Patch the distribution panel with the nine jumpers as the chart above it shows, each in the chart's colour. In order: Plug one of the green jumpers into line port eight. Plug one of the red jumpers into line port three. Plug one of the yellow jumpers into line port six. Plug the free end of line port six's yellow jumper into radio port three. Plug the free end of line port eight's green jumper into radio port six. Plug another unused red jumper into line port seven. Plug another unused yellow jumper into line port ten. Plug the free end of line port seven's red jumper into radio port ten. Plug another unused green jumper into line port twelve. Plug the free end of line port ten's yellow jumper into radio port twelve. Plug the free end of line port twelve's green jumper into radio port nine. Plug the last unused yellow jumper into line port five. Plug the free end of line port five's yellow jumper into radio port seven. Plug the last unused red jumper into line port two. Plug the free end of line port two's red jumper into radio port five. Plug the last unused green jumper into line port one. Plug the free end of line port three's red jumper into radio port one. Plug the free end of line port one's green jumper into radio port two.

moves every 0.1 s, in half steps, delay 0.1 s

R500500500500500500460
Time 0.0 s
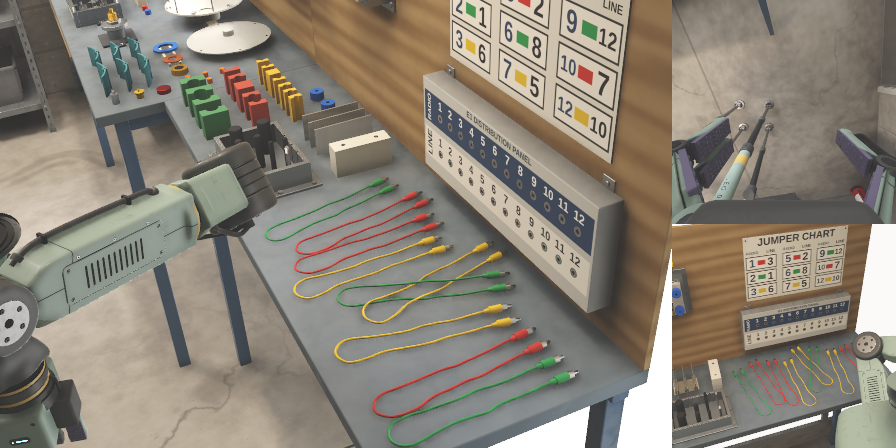C534 R411675391500600500515500401120e456634467

R523498516500500500460
R561496541500502498460
R589496560500502496460e488516593
R597496562500502496460e477506600
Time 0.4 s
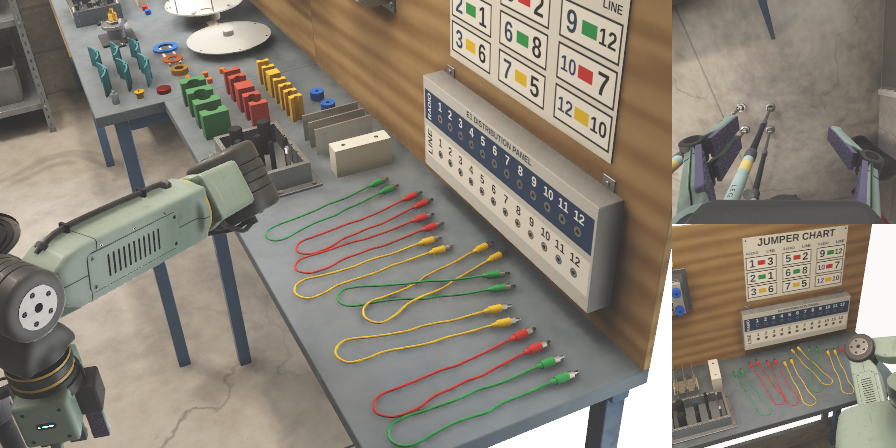C534 R424675399502600499514499401092e455637478

R597496564502502494460e472504596
R595496564502504494460e464496589
R597496564502504494460e461492583
R595494562500502496460e456484575
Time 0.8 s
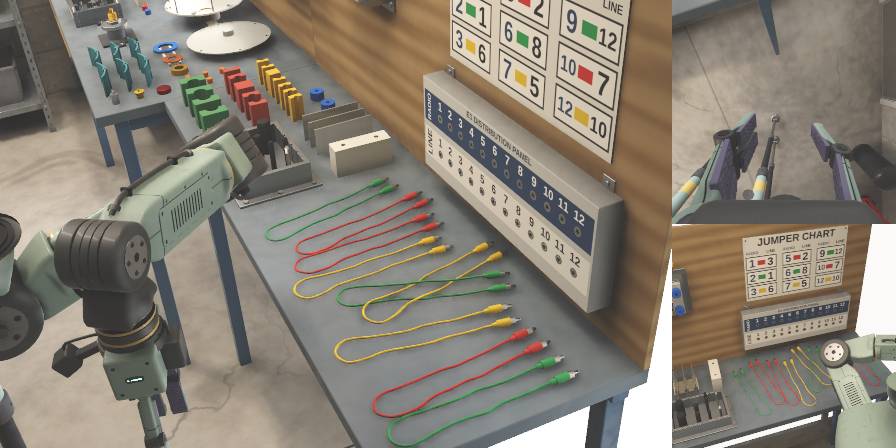C534 R441674411504600500512500401060e448637497

R599494565501502494461e462498565
R599494565501502494500e472510552
R595496562502502494500e473500540
R595496562502502494500e469488536
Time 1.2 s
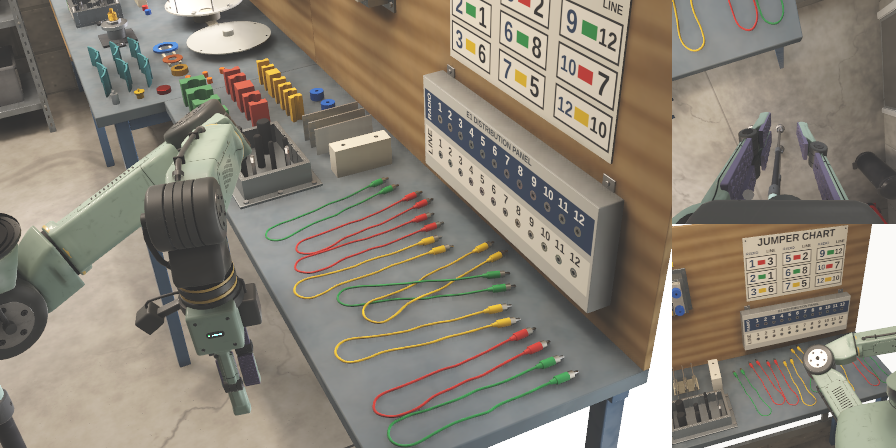C534 R462673424507600500511500401023e441637509

R595494564501502494500e473496532
R595494562501504494500e486510523
R597496560e495514516
R595496560501502494500e497512510
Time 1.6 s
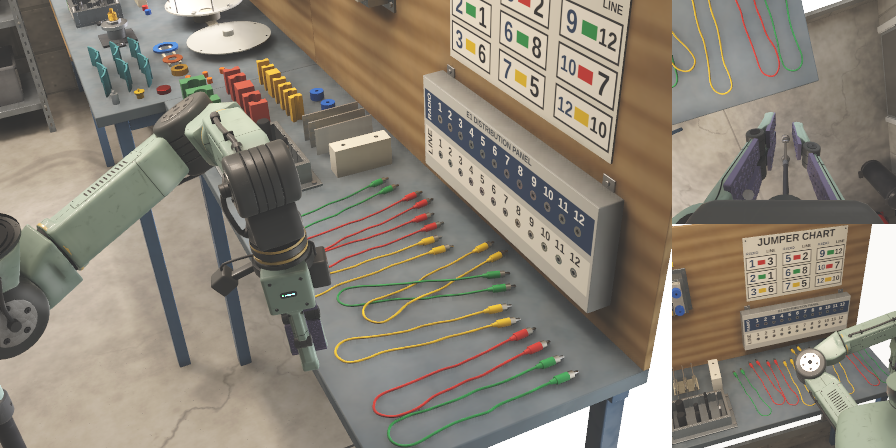C534 R481672437510600501508500400021e438638514

R595496562501502494500e499512506
R595496562501502494500e502510502
R574496546502502494500
R535498519
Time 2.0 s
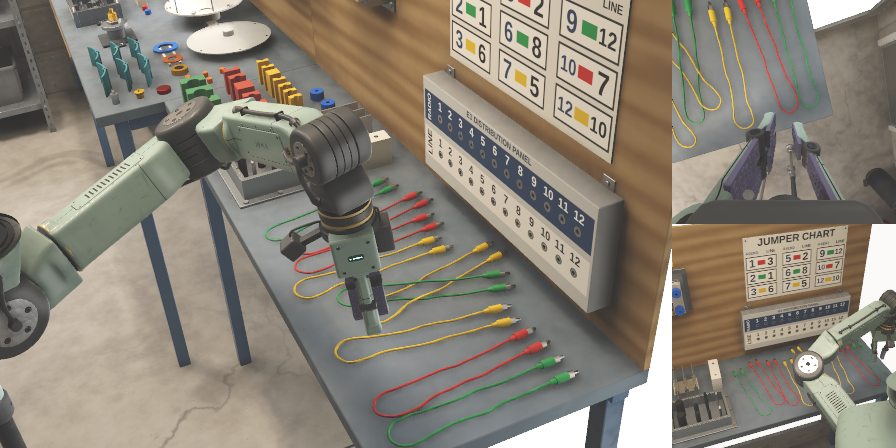C534 R500671450513599501507500400021e438640515

hold
hold
R500500498
hold
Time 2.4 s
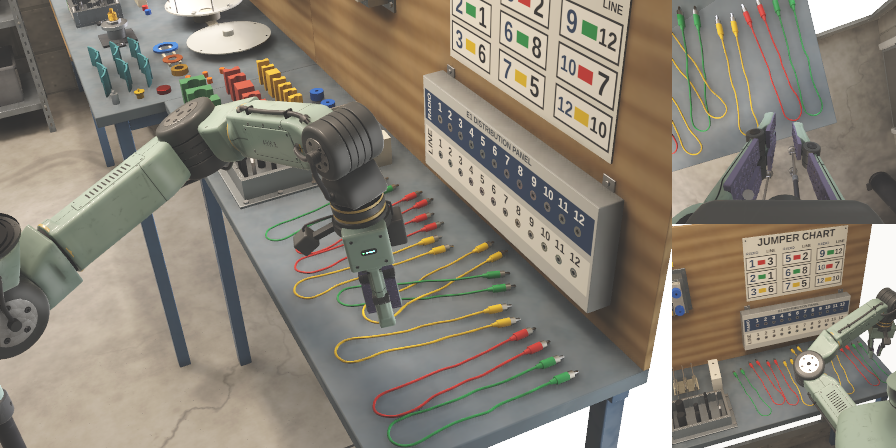C534 R501671450514599501507501400021e438640515

B501499501
B507496510
B517491526
B529485544
B538481557
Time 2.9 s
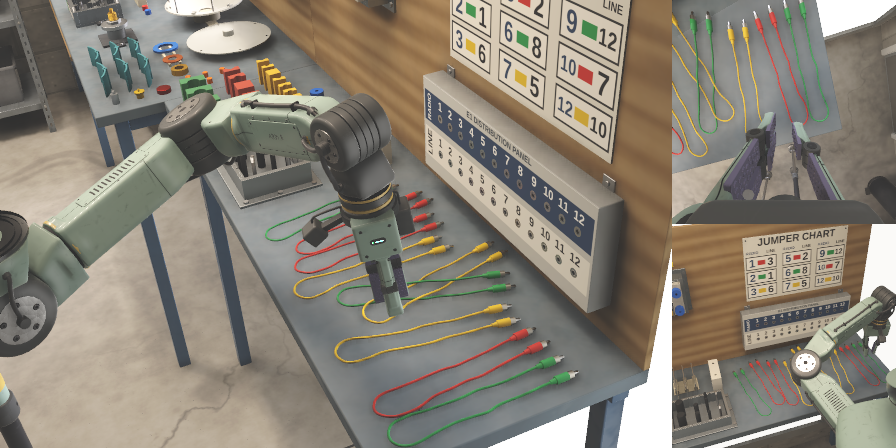C534 R507670460514599503514501401021e440640521

B543479564
B544478566
B540480561
B534482553
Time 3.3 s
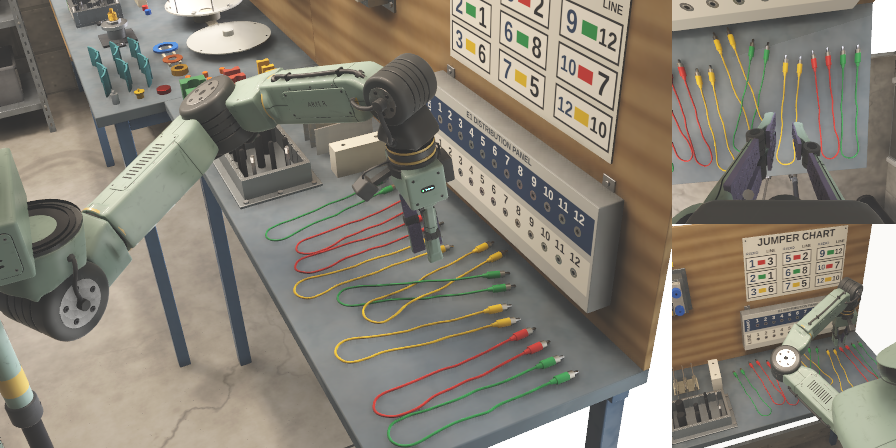C534 R521671489513599505531500405021e444640537

B525487539
B513493520
hold
hold
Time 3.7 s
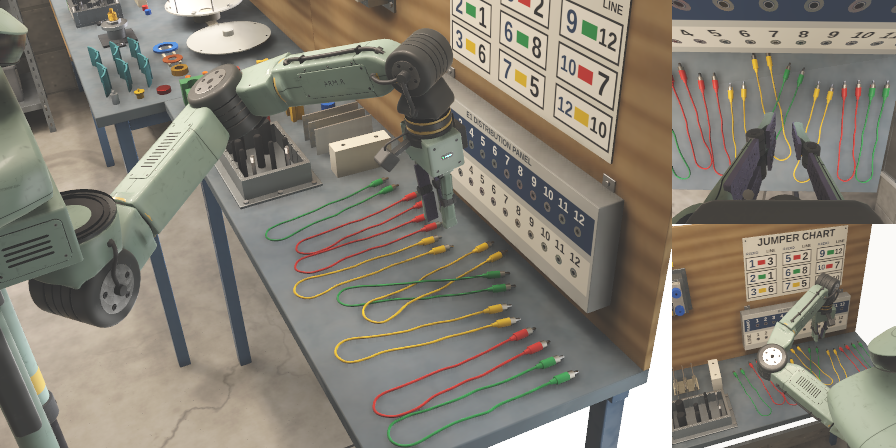C534 R525671502513599506538500408021e445640544

R498500500500500500500
hold
hold
hold
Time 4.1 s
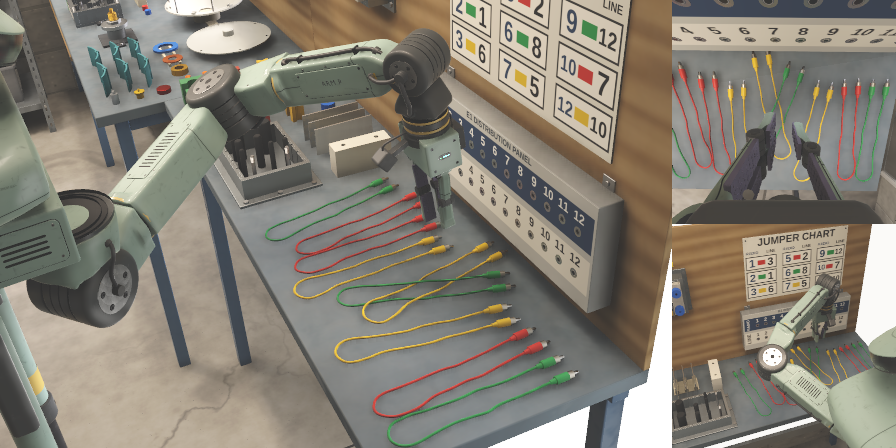C534 R525671502513599505538500408021e445640543

R525528510500514500497
R550558520500528500500
R564574527500534500500
R560570525500532500500e525540494
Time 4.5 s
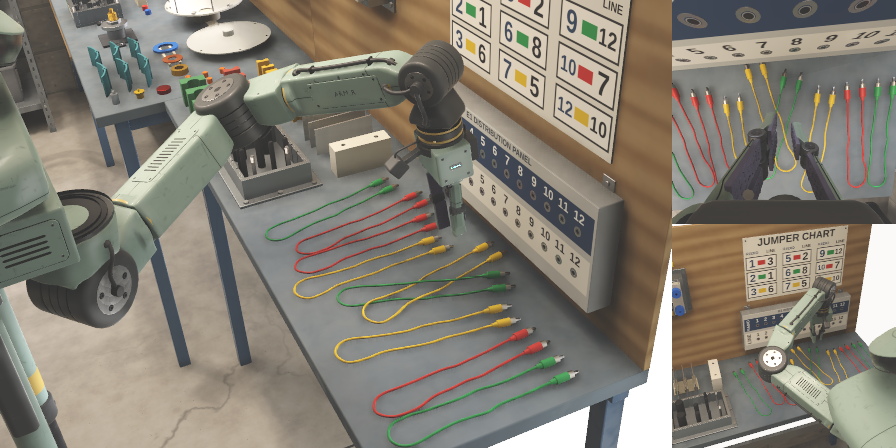C534 R533680505513599503524500403018e449647543

R550568522500528498500e520536496
R541570517500522498500e516538497
R529576512500514498500e510540501
R519576508e506540502
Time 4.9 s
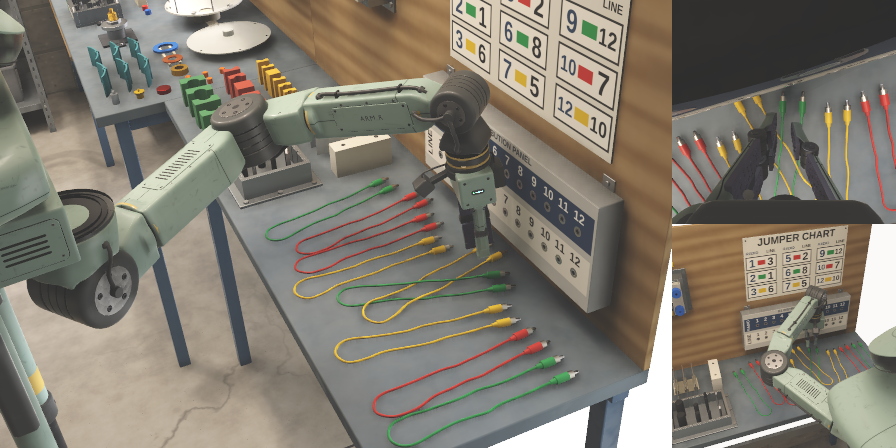C534 R542695509513599501507500400018e452655542

R508550505e500524504
R502518500
hold
hold
